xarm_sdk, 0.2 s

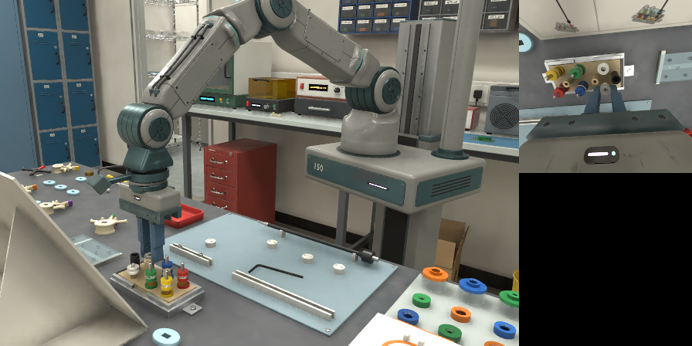R 686 65 49, 0 0 -100, 28 -96 0, 19. Camera 922 724 385, -56 -79 -27, -82 57 2
arm.set_servo_cartesian([685.8, 65.2, 49.3, 179.8, -0.2, 16.5])
arm.set_gripper_position(145)

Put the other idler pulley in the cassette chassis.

arm.set_servo_cartesian([686.3, 64.4, 44.1, 179.8, -0.3, 16.6])
arm.set_gripper_position(0)
